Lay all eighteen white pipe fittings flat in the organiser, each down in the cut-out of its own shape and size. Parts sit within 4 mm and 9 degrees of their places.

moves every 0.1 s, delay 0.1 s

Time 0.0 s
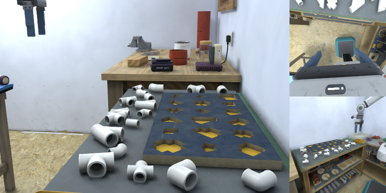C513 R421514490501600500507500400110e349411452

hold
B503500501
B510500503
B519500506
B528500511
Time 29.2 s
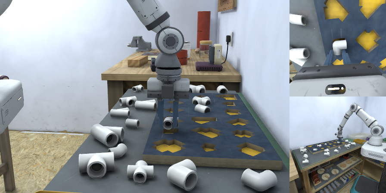C513 R519575458500600500599500488026e459446456

hold
R500502501
R499504500500501500500
R499505500
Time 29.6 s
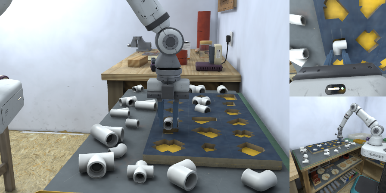C513 R518576458500600500599500488026e459446456

R500505500
R500506500
R500506500
R500505500
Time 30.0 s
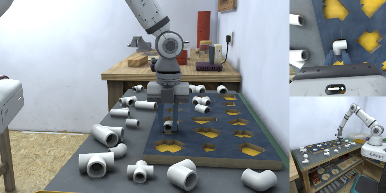C513 R518578458500600500599500487026e460448456

R500504500
hold
hold
hold
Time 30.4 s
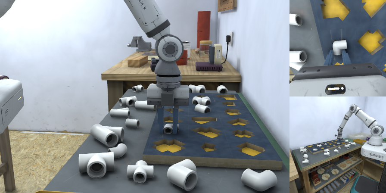C513 R518580458500600500599500487026e461449456

R499500500500500500510
hold
hold
hold
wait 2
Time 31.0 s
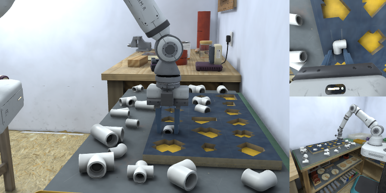C513 R518580458500600500599500487036e461449456

R500493500
R500481500
R492474494500501500505
R478474485500502500500
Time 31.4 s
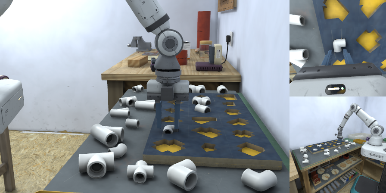C513 R518575457500600500599500487036e459447456

R464482476500504500500
R457492471500507500500
R456498470500508500500
R457501471500508500500
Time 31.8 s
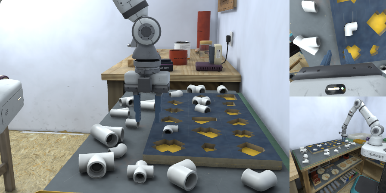C513 R502569447501600500598499479041e449436451

R463504476500506501500
R473510483500503501500
R485511490
R494506495
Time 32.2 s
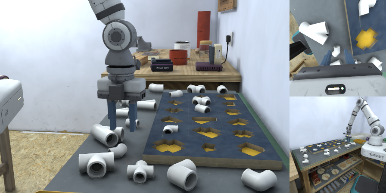C513 R488572438500600500596500472041e444432444

hold
hold
R500500501500501500500
hold
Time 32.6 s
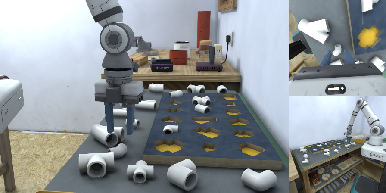C513 R487573437500600500596500472041e444432443

R500499500
hold
hold
hold
R501500499
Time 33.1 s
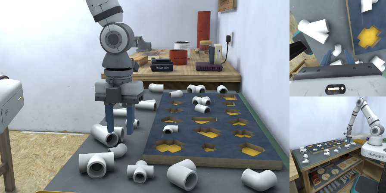C513 R487572437500600500596500471041e444432444

hold
R500500500
hold
R500502500
R500514500
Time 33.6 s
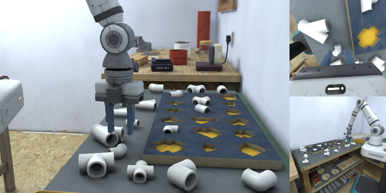C513 R487573437500600500596500471041e444432443

R500527500499500500500
R500528500
R499521500500500500460
R499510500
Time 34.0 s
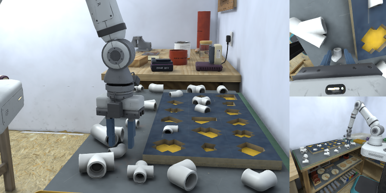C513 R487583437500600499596500471041e451438443

R500503500
hold
hold
hold
R500497500
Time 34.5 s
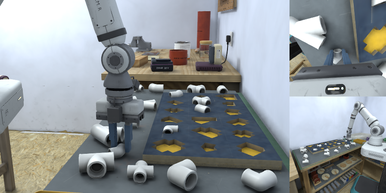C513 R487584437500600500596500471027e453440442

R500484500
R501470500500501500500
R509460499500508500500
R519459497500515500500
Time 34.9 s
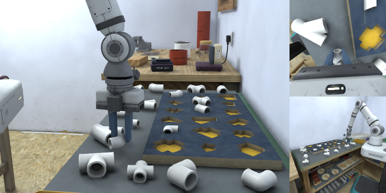C513 R488575437500600499595500469027e448435443

R525473496500525500500
R526489496500533500500
R526498497500537500500
R525500497500537500500
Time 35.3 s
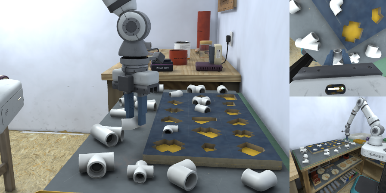C513 R499566435500600499574499433027e444432444

R523501497500537500500
R523500496500537500500
R523500497501537500500
R523500497501537499500
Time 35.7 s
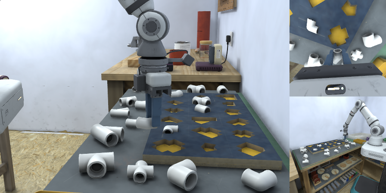C513 R509566434499600499527500404027e449436443

R523500497500537499500
R524500496500537500500
R524500497500537500500
R524500497500538500500
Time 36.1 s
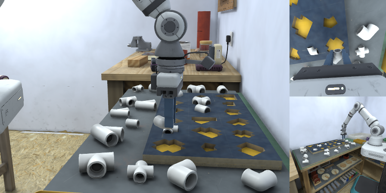C513 R519566432500600500471500404027e454441442

R523500497500538500500
R523500496500537500500
R524500496500537499500
R525501496500536499500
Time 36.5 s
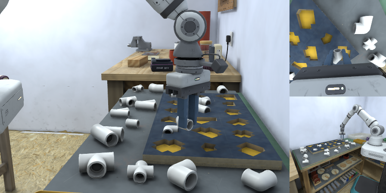C513 R530566431500600500424500435027e459447441

R529508496500531500500
R531516496500524500500
R520522497499513500500
R506521499
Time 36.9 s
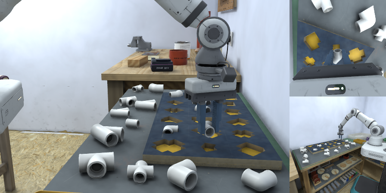C513 R542571429500600500404500472027e466457440

R500512500500500499500
R499504500
hold
hold
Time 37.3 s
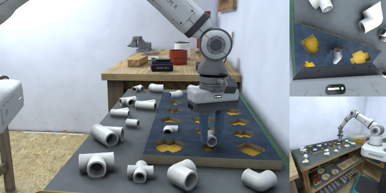C513 R542575429500600499404500473027e469462440

hold
hold
R500500500500501500500
R499500501
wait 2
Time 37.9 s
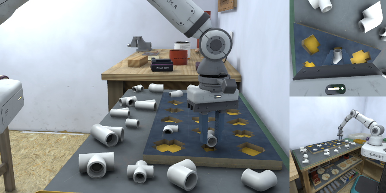C513 R542575429500600499403500474027e469461440

hold
R500502499500499500500
R500503499
R500505500
R500505500
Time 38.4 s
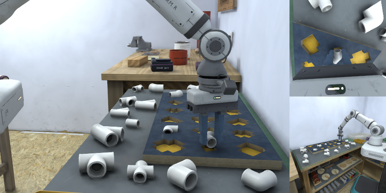C513 R542576429500600499404500473027e469462440

R500506500
R500505500
R500505500
R499504500
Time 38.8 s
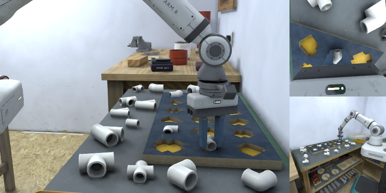C513 R542579429500600499404500473027e470463440

R499503500
R500501500
hold
hold
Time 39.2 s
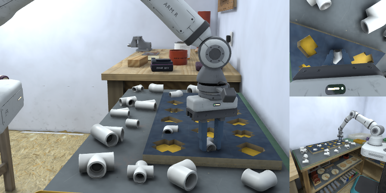C513 R542580429500600499404500473027e470464440

R500500500500500500510
hold
hold
hold
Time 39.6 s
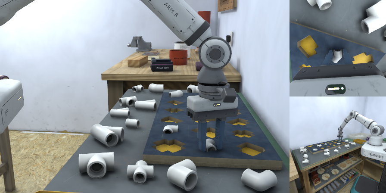C513 R542580429500600499404500473036e470464440

R499497500
R499485500
R496473499500500500540
R478473495500501500540
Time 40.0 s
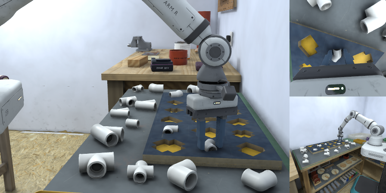C513 R542578429500600499404500473037e469463440

R459480491500501500540
R446489489500502500540
R442496488500504500540
R441499488500504500534
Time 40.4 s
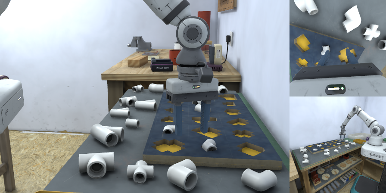C513 R527569426501600499403501475058e459448438

R441499487500504501500
R441499487500504501500
R442500487500504501500
R443500488500504501500
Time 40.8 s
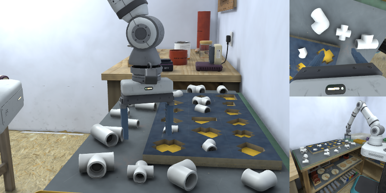C513 R501569420501600500402501481092e447436435

R447502489500503501500
R459507492500502501500
R472512494
R486509497
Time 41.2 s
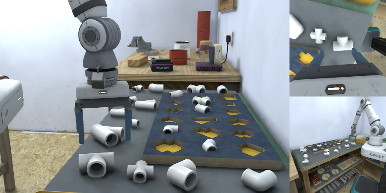C513 R479570416501600500401501485092e438430432

hold
hold
R500500500
R500502500
